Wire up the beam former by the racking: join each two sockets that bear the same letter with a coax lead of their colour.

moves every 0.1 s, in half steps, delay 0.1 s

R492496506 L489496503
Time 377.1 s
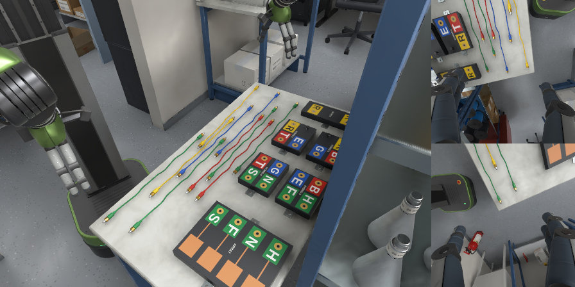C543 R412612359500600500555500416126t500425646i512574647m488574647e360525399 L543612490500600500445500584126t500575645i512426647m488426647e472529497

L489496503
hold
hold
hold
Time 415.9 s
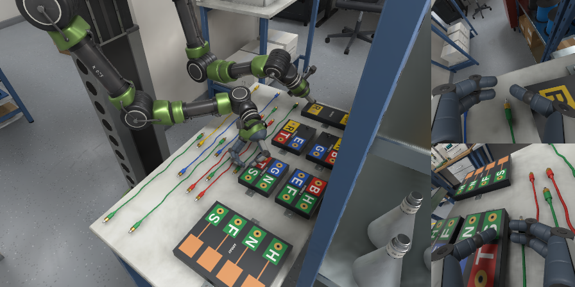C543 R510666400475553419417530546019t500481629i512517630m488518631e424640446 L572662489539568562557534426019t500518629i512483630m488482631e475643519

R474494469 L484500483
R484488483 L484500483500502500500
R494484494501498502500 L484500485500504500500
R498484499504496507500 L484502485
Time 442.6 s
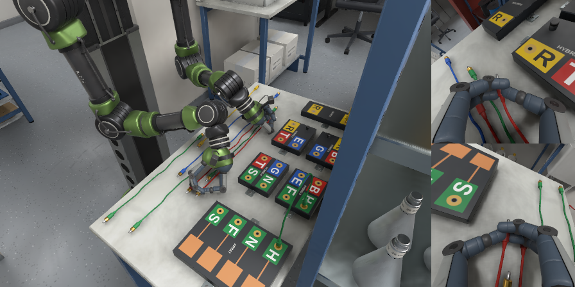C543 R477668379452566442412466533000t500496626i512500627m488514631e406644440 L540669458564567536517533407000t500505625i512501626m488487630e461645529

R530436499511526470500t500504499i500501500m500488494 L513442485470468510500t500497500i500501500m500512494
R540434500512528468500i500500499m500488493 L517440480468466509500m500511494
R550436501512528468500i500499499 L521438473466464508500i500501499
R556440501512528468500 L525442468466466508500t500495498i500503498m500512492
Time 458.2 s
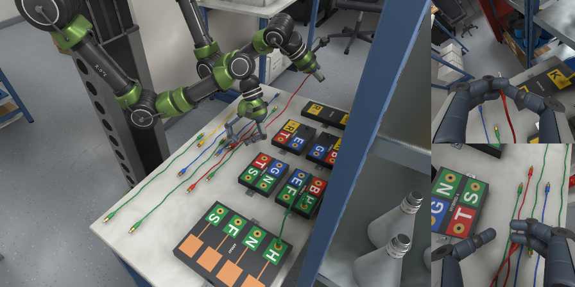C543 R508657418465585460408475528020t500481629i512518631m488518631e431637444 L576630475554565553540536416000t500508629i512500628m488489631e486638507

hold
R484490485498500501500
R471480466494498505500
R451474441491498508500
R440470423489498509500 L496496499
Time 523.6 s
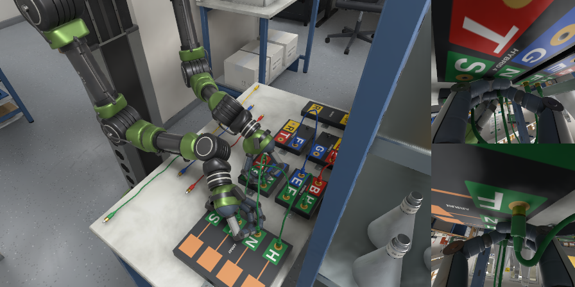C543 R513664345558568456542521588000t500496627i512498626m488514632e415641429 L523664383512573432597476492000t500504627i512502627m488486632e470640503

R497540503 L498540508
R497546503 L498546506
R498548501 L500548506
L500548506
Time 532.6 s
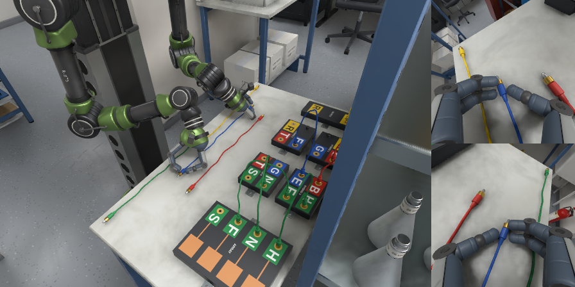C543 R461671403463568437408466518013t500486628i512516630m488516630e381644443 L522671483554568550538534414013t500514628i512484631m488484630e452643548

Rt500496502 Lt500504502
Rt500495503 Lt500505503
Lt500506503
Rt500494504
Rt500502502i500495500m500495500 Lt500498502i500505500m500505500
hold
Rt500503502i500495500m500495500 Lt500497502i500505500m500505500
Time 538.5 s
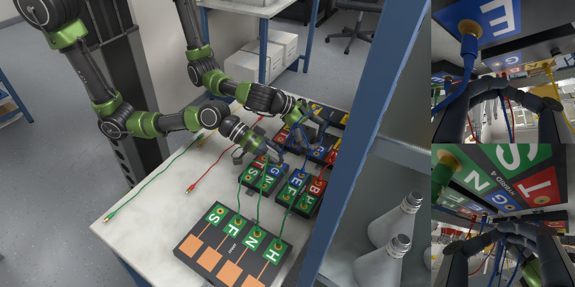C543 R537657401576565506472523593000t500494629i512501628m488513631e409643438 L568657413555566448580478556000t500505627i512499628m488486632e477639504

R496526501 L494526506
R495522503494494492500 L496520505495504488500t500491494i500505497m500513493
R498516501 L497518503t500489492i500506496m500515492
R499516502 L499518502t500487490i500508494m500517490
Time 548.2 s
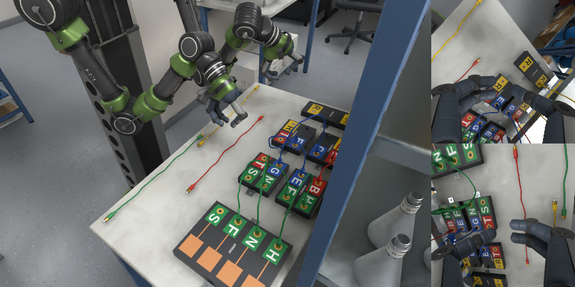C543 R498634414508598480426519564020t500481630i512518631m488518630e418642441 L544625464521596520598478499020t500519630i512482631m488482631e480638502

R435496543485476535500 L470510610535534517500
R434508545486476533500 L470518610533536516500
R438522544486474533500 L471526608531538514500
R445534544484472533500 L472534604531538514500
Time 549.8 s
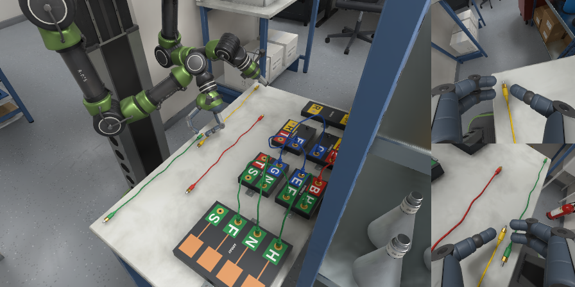C543 R476661434471571436405469508020t500481630i512518631m488518630e398645445 L532660517537571560561531427020t500519630i512482631m488482631e438640550

R499506502
hold
L498500499
hold
R498500499 L498500499
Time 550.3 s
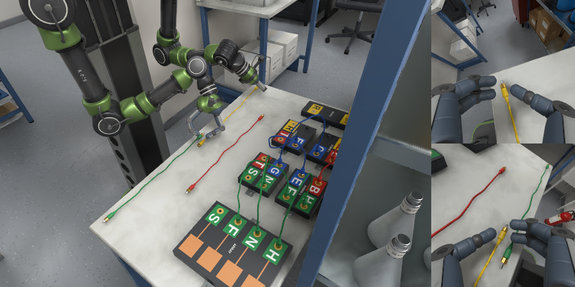C543 R476663434472568432406466505020t500481630i512518631m488518630e398645445 L532663517541568561556534424020t500519630i512482631m488482631e436640551

R494508500t500503498i500497498m500498499 L495508503t500497498i500503499m500502499
R492518500t500502500i500498500m500498500 L494520505t500498500i500502500m500502500
R490528499t500504498i500497499m500498499 L494530505t500496498i500503499m500503499
R492532500t500506497i500496498m500496498 L494532505t500493497i500505498m500505498
R494532500t500500501i500499500m500499500 L495530503t500500501i500501500m500500501
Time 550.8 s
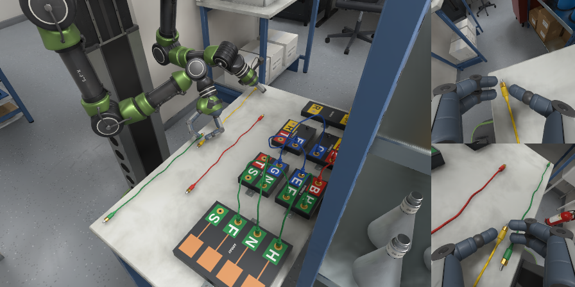C543 R475666434472568432406466505016t500483629i512516630m488517630e397645444 L532666518540568561556535425016t500517629i512484630m488484630e435639552

R496528499i500501501m500500501 L498528501i500499501m500499501
R498524499 L498522499i500498501
R498516499 L498516499
R498510499t500499500 L498510499
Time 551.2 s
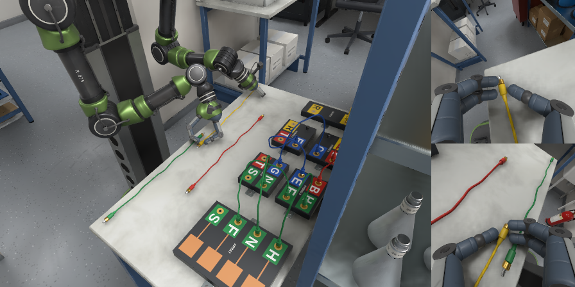C543 R475671434472568432406466505014t500484629i512516630m488516630e395645444 L532671518541568561556534425014t500516629i512485630m488485630e434639553

Rt500497501 Lt500502501
hold
Rt500495502 L496508501t500504502
Rt500495503 Lt500505503
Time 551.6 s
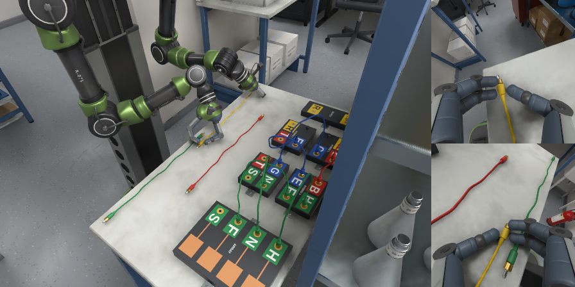C543 R475671434472568432406467505013t500486628i512516631m488516630e395645444 L532671518541568561556534424012t500514628i512484630m488484630e434639553

R498506501t500494503 Lt500506503
Rt500502502i500495500m500495500 Lt500498502i500505500m500505500
hold
Ri500495500m500495500 L498508501501502502500t500497502i500505500m500505500
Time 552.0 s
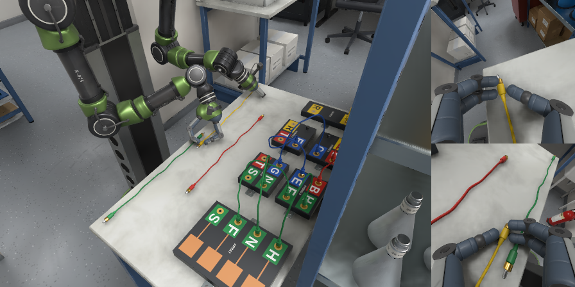C543 R475671434472568432406467505011t500486628i512514631m488515631e395645444 L532671518541568561556533424010t500513628i512486631m488485631e434639553

Rt500503501i500495500m500495500 Lt500496501i500505500m500505500
Rt500504501i500495500m500495500 Lt500496501i500505500m500505500
Rt500504501i500495500m500495500 Lt500495500i500505500m500505500
Rt500499500i500495500m500499500 Lt500499500i500502500m500501500
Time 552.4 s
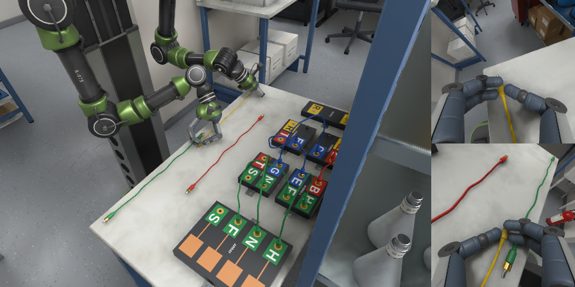C543 R475671434472568433406466505004t500490629i512508631m488514631e395645444 L531671518541568561555534424003t500509630i512492631m488486631e434639553

Ri500495500 Lt500493495i500505497m500507497
Ri500495500 Lt500486488i500510493m500513493
Rt500501500i500500499m500499500 Lt500481483i500514489m500518489
Rt500508495i500495496m500493497 L498506501t500485488i500511492m500519489
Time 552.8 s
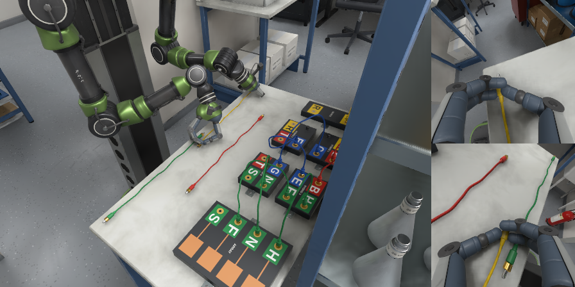C543 R475671434472568433406466505002t500490629i512503631m488514630e395645444 L532671518541568561555534424000t500504626i512498628m488486630e434639553

Rt500516489i500490492m500487493 Lt500487490m500520489
Rt500519484i500486489m500482490 Lt500487491i500508495
Rt500515488i500488492
R499500502 L498502501
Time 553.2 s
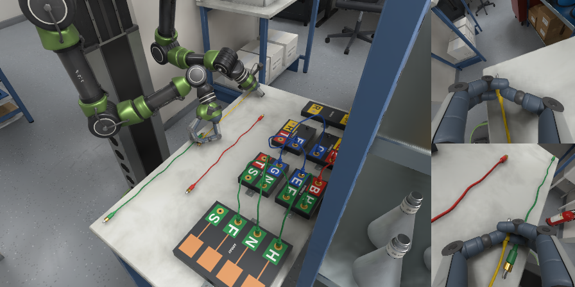C543 R475671434472568433406466505000t500496624i512499627m488515630e395645444 L531671518541568561555534424000t500504625i512500626m488486630e434639553

R499492502t500513490 L498494501
R502480501503502497500 L500484500496496499500
R504464499507506490500t500513491i500491494m500483491 L502470499490488499500t500487492i500508495m500521488
R510450501514512483500t500510494i500494496m500486493 L506454494480480498500t500489494i500506496m500519489
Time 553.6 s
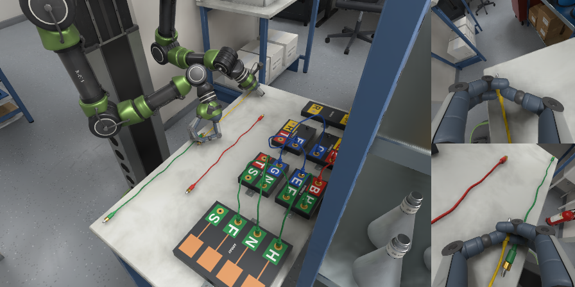C543 R475670434472569433406466505000t500496625i512498627m488514630e395645444 L532670518540569560556534424000t500504626i512500626m488486630e434639553

R518438501518516476500t500507497i500496498m500489495 L510442488471472498500t500493497i500503498m500516491
R530434503523520472500t500504498i500498499m500491496 L516436482468468496500t500496499i500501500m500513493
R542432505524520470500 L524434478466466496500t500497499i500501500m500512493
R552436508525522468500t500506497 L530436471466466496500t500496499
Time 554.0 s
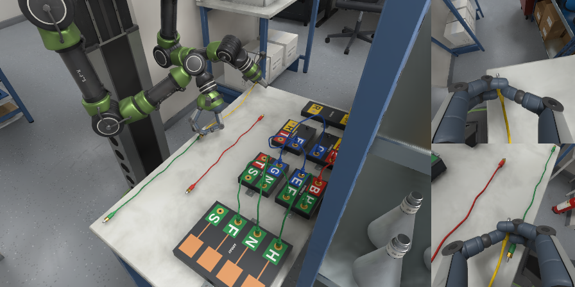C543 R479660435476579444403478511000t500495626i512500628m488514631e398645445 L533661516533577554568521429000t500505627i512499628m488486631e437640549

R560440508524522470500 L533440466464466495500
R564444509525522468500 L537444461464466493500t500495498i500503498m500513492
R568450510525520468500 L540448460464466493500
R570456511525520468500 L541452456464466493500
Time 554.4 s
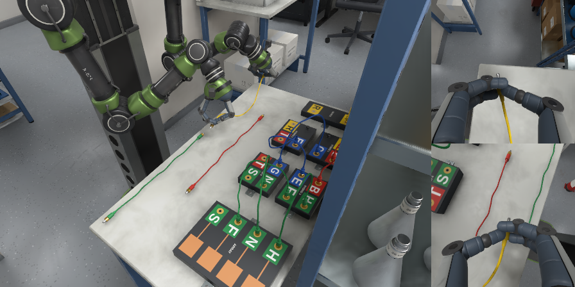C543 R489651437485590458402494521000t500495626i512500628m488514631e407644446 L539652510525587543581506441000t500505628i512498628m488487631e447643540

R570460511525520468500 L541458454464466493500
R572464512525522468500 L544462453463468491500
R574468512526522468500 L544466451463468491500
R576472513526522468500 L546470451461470490500
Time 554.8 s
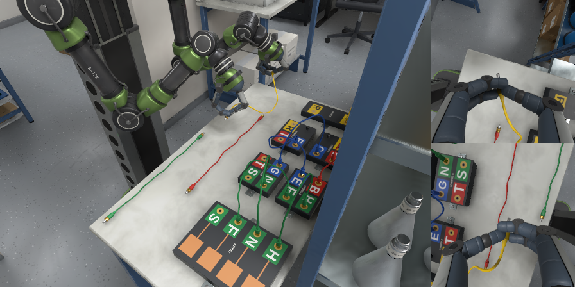C543 R502644439498596473406507533000t500495626i512500628m488514631e416642447 L546645502522593529590492458000t500505628i512498628m488487631e458645532

R578476511525520468500 L547474450461470490500
R578482511525520468500 L547478450461472490500t500495498m500514491
R578484511525520468500 L547480448461472490500
R577488513525522468500 L547486448459472490500
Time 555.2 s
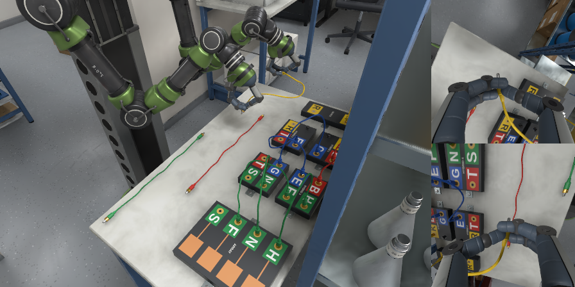C543 R515641441513598486413518546000t500495626i512500628m488514631e423640447 L555641493523597512595480477000t500505628i512498628m488487631e466644527

R577490513525522468500 L547490448460472488500
R577496513525520468500 L547494448458474487500t500493497i500504497m500516489
R579500514526520468500 L546498447458476487500m500515489
R579504514526520468500 L546504447457478489500m500516489
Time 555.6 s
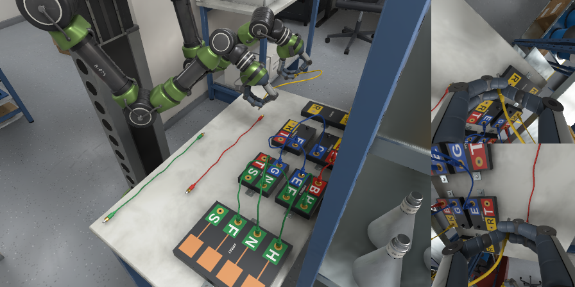C543 R529640444529596498423525559000t500495626i512500628m488514631e427638447 L563640484529595494596471498000t500505628i512499628m488487631e471644524

R577510513526522468500 L546512447455480488500t500496499i500503498m500514490
R576516513525522466500t500508495i500494497m500489495 L545520449455480490500
R574524512525522466500t500510493i500493496m500487494 L542528452455480490500
R569534513525522466500t500512491i500491494m500485492 L539536455455482490500t500493497i500504497m500516489
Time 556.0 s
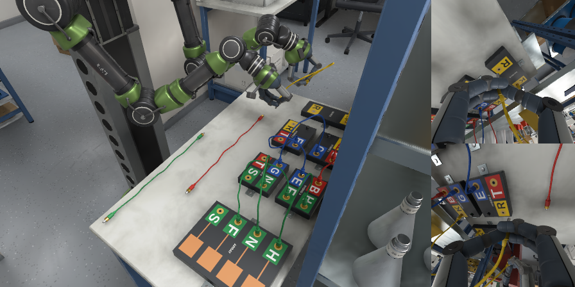C543 R543642446546589507436527572000t500495626i512500629m488514631e430637447 L571642475536590474593468518000t500505628i512499628m488487631e472644524

R564544511525520468500t500513489i500490493m500484491 L535546461455482490500t500495499i500503498m500514490
R551552510525520468500t500515488i500489492m500482490 L526554470452484492500t500493497i500504497m500516488
R537556507525520468500t500515488i500489492m500481489 L517556480452484494500t500491496i500506496m500518487
R522554505524520470500 L508550488454486494500t500489494i500507495m500519486
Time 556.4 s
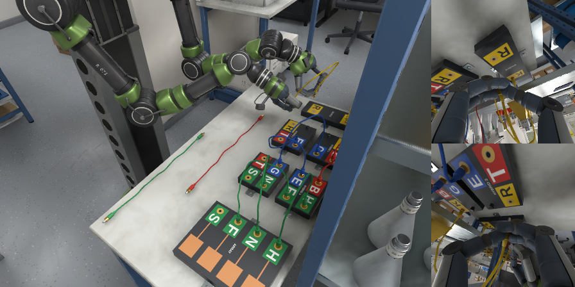C543 R554649448562578512450527582000t500496626i512498628m488514631e429637447 L578650468544579456589470535000t500505628i512499628m488487631e469644526

R510546503521518473500t500513491i500492494m500483491 L502542494462488495500t500493497i500504497m500517488
R502534501515514479500t500510494i500495496m500486493 L499530498472492496500t500497499i500502498m500515489
Rt500506497i500497498m500489495 L498516499484494497500
Ri500498498m500490495
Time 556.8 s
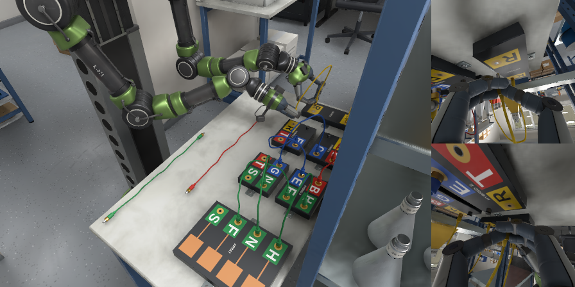C543 R557656449573566514462524589000t500496626i512498628m488514631e425639447 L579656467549567444586477546000t500505628i512499628m488487631e463645529

R498500499502500499500i500497498
hold
hold
hold
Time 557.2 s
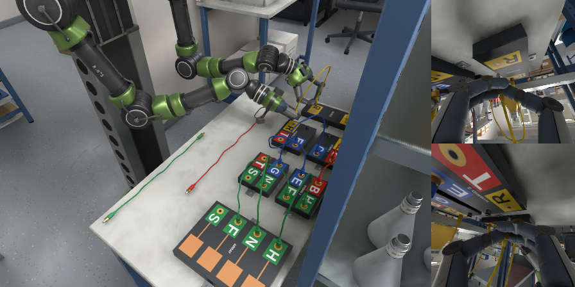C543 R557657449574565514463523590000t500495627i512499629m488514631e424639447 L579657467550566443585477548000t500506629i512499628m488487631e462645530

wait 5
R499510498497496491500 L496508501496504493500
R499520498493492483500 L495516503492506485500
R497528497493492483500 L493522504494506486500
R496522499 L493518502
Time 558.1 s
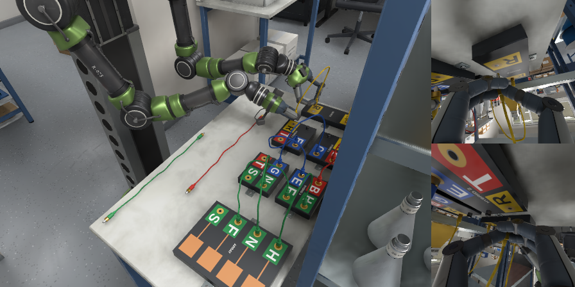C543 R557658448576563515462525589000t500495627i512499629m488514631e423640446 L579658467551563441585475547000t500506629i512499628m488487631e460645531

R496518499 L496516501
R498516499 L498516499
hold
hold
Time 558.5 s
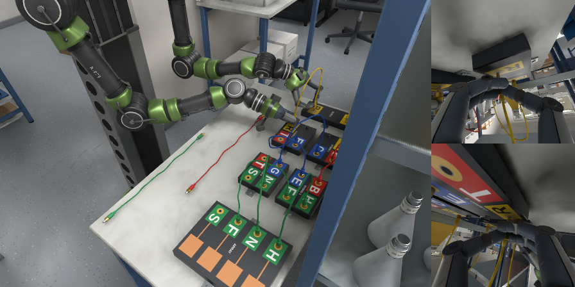C543 R557662448579560515461529588000t500495627i512499629m488514631e420641446 L578661467552560440585473546000t500506629i512499628m488487631e458645532

Rt500507496i500495497m500488494 Lt500495499i500503498m500516488
Rt500509494i500493495m500487492 L498502501500500500500t500493498i500505497m500517487
Rt500511493i500492494m500485491 Lt500491495i500506495m500519485
Rt500513491i500491493m500483490 Lt500489494i500507495m500520484
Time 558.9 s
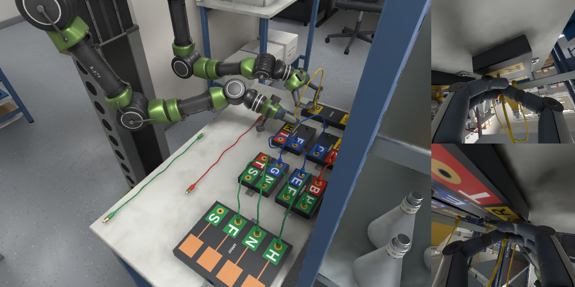C543 R557662448579559515461529588000t500495627i512499629m488514631e420641446 L578661467552560439585473546000t500506629i512499628m488487631e458645532

Rt500514490i500490493m500482489 Lt500487492i500509493m500522482
Rt500516487i500489491m500480487 Lt500486491i500510493m500523481
R498504501 L498504499i500509493
R498508501 L498508499t500486492m500524481
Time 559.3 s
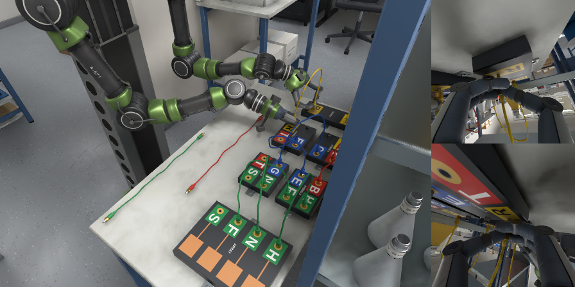C543 R557662448579559515461529588000t500496626i512497628m488514631e420641446 L578661467552560439585473546000t500505628i512501627m488487631e458645532

R496512501498500506500i500490492 L498512499503500503500
R496514501497500518500 L498514499506500506500
R496518499494500527500 L500518500512500510500
R498520499493500536500 L500520500513500512500
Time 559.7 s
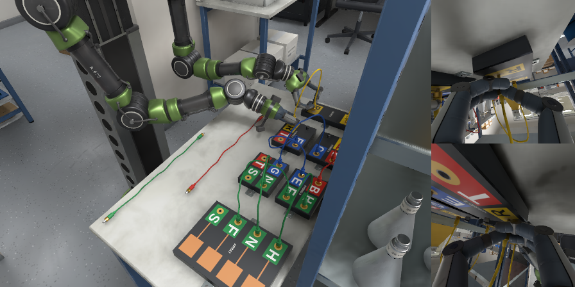C543 R557662448578561515461529587000t500496626i512497627m488514631e421640446 L578662467552561440585473546000t500505628i512501627m488487631e459645532

R496520499494500532500 L500520500514500510500
R494520498495500524500 L498520501
R494524498 L498524501
R494528498 L498528501
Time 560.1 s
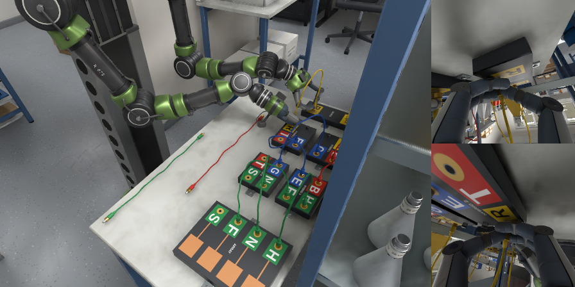C543 R557663449567573513457525587000t500496626i512497627m488514631e427638447 L579663467549566443586474544000t500505628i512501627m488487631e461645530

R492534498 L498528501t500486493m500524480
R492538498m500481489 L498534501t500482485i500508494m500520489
R494538498 L498538501
R495544496 L498544501
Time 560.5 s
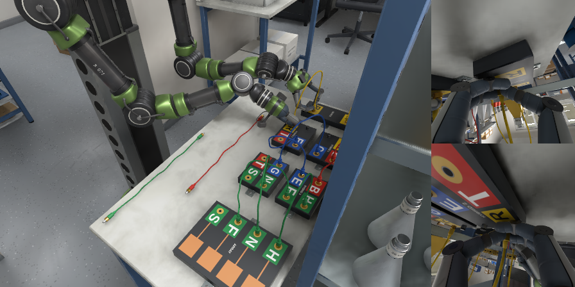C543 R557664449566574513456525586000t500496626i512497627m488514631e428638447 L578664467549567444586474544000t500505628i512502627m488487631e461645530

R495546496 L498548501
R495546496
R495534496 L499534502
R495510496 L499510502
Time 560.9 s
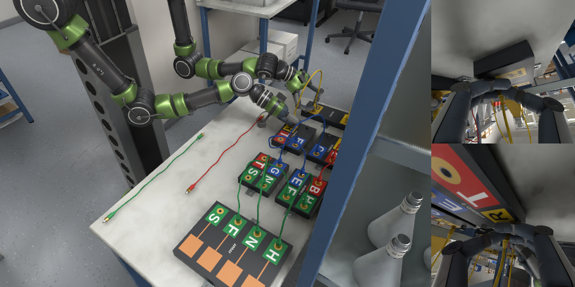C543 R557664449567573513456524587000t500495626i512496626m488513631e428638447 L578664467549566443586474544000t500505627i512502626m488487631e462645530

R495498496 L499498502
R495496496
L498498501
hold
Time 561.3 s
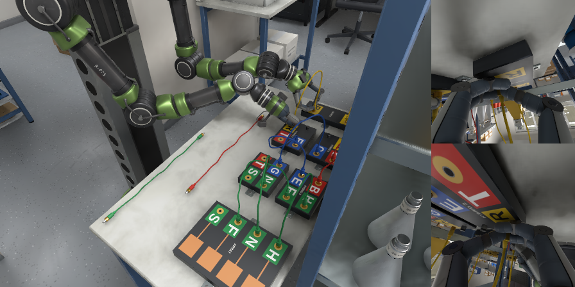C543 R557664449565575513456524587000t500496625i512496627m488514631e428638447 L579664467548568444586475544000t500504627i512502626m488487632e462645530

Rm500480488
L496498501m500521487
hold
hold
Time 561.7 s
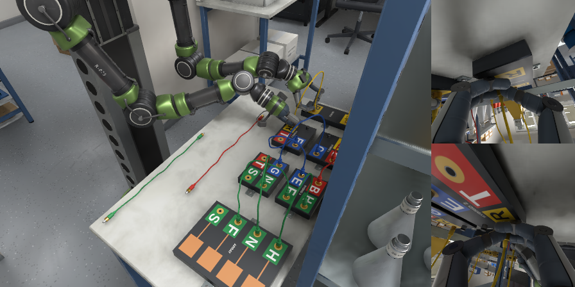C543 R557664449565575512456524586000t500496626i512496627m488514631e427638447 L579664467548568444586475544000t500504627i512502626m488487632e461645530

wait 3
Rt500512491i500493495m500484491 Lt500486490i500506496m500516491
R494498498t500504497i500497498m500494497 Lt500495497i500502499m500506498
R492498498t500499500i500501500m500501500 L496498501t500501500i500499500m500499500
Rt500498500i500502499m500502500 L496498501t500502500i500498500m500498500
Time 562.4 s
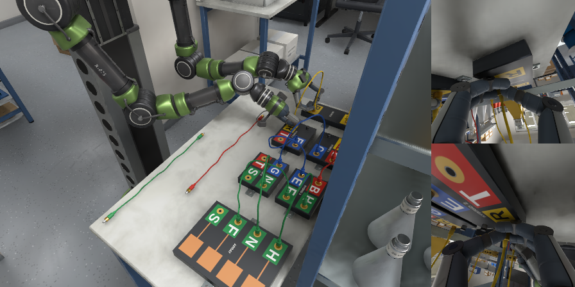C543 R557664449565575512456524586000t500495626i512497628m488514632e427638447 L579663467548568444586475544000t500505627i512501627m488486632e461645530

Rt500497500i500502499m500503500 Lt500503499i500497499m500497499
R498498499t500496500i500503499m500504500 Lt500504499i500496499m500496499
Rt500490502i500515501m500509499 Lt500510501i500485502m500491499
Rt500490503i500515502m500507499 Lt500510502i500484503m500495499
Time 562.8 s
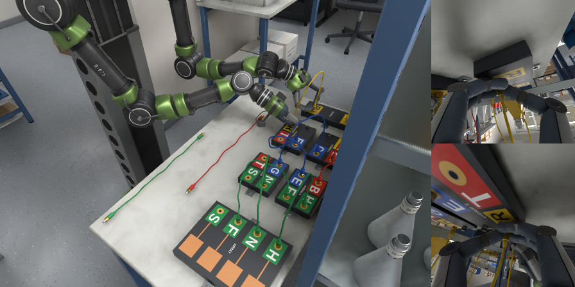C543 R556664448565575512456524586000t500492626i512500627m488518632e427638447 L578663467548568444586475544001t500509627i512498626m488483632e461645530

Rt500491503i500515503m500502499 Lt500508502i500483504m500500499
Ri500509502m500497499 Li500486504
Rm500495499 Lt500502501i500488504m500503500
R496500499i500505502m500496500 L496502501i500490504m500502500
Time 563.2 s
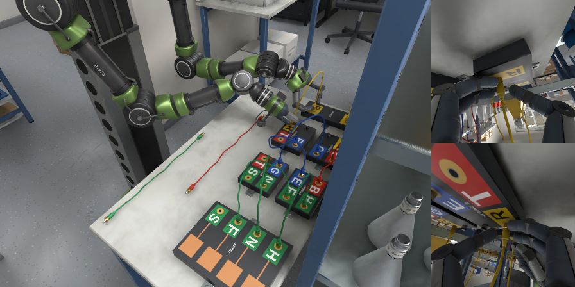C543 R556664448565575512456524586019t500482629i512515629m488521631e427638447 L578663467548568444586475544019t500518629i512482629m488481631e461645530

R496498499 L496500501500500500500
R494496498i500505502 L495498503
R490494499 L493496504t500501500
R480488504i500504502 L487494509
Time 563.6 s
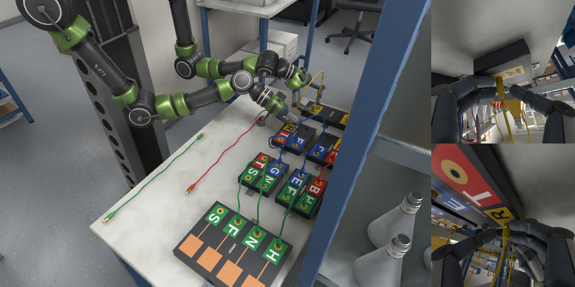C543 R556663448565575512456524586019t500482629i512518630m488518631e427638447 L578663468548568444586475544020t500518629i512479631m488482631e461645530

R466482508 L481492513i500497502
R452474513497498503500i500500501 L475488520508502500500i500499501
R438470512493494510500i500498500 L470484522517506499500i500501500
R428466511488488517500i500498499 L465478525530510499500i500504499
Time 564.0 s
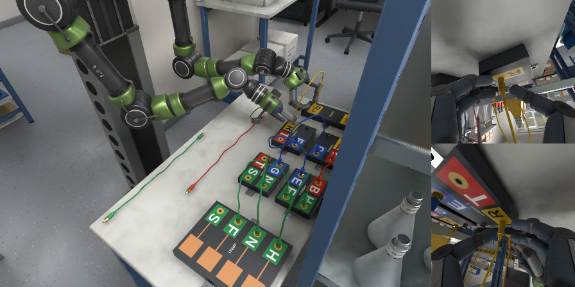C543 R551661449564576512455524586021t500482629i512520632m488518631e423640447 L576662470547569446587474543023t500519629i512476633m488482631e459645532

R419464506484484524500i500498499 L460478528538514499500i500505498
R415464499481482528500 L458478529544516501500i500505498
R411464491480482530500 L458476529547518504500
R411466483480482531500 L458476527547520504500
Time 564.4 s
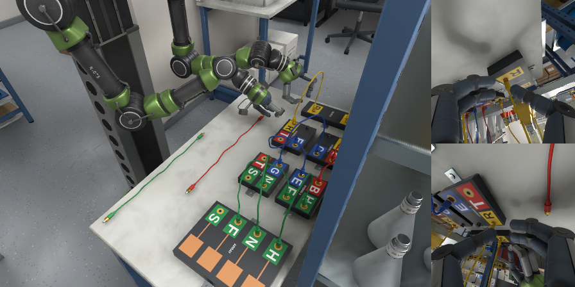C543 R537655450553585510445525579020t500482629i512518631m488518631e418641447 L569658475544579458589467530021t500519629i512481631m488482631e457645533

R413470477480482531500 L457476524547520504500i500501500
R413474469480482531500 L455478524546522506500
R415476463480482531500 L453478523546522506500
R417480458478482531500 L454478521546524506500
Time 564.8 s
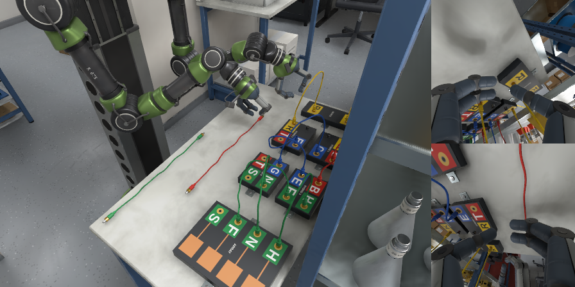C543 R523651446536593504433523570020t500482629i512518631m488518631e415642446 L562655479537590476593464510020t500519629i512482630m488482631e457645533

R420482453478482531500 L452480519546524508500
R424486449478482531500 L451480516544526507500
R425488444480482531500 L450482514544526507500
R428492440480482531500 L446482511542528507500
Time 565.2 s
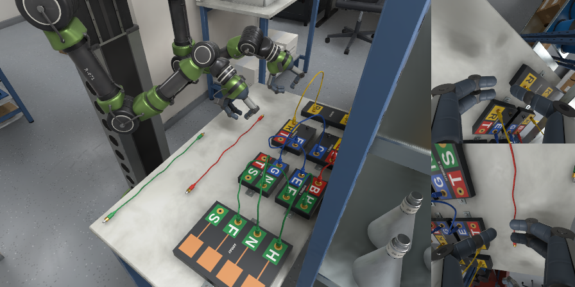C543 R509648438520598495422519560020t500482629i512518631m488518631e412643445 L555652483532595495594468487020t500519629i512482630m488482631e458645532

R430496437480482531500 L446484506541528509500
R432498435478482531500 L444486499539530508500
R435500432478482531500 L445490494539530508500
R438502431479482529500 L446494484540532506500
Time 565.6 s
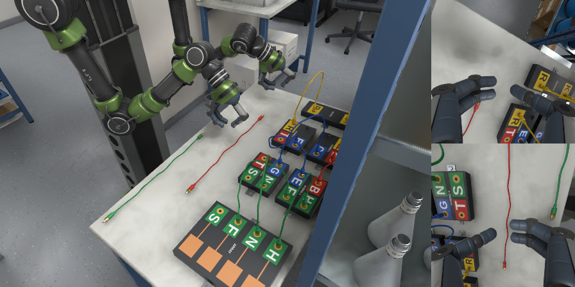C543 R498647427503599484414511550020t500482629i512518631m488518631e410643444 L546650484529595513591477465020t500519629i512482630m488482631e458645532

R438504429480482530500 L449500476540532506500
R441508427480482531500 L453506469538534505500
R443512426478482531500 L457510464537534507500
R446514425478482531500 L465514458536534507500
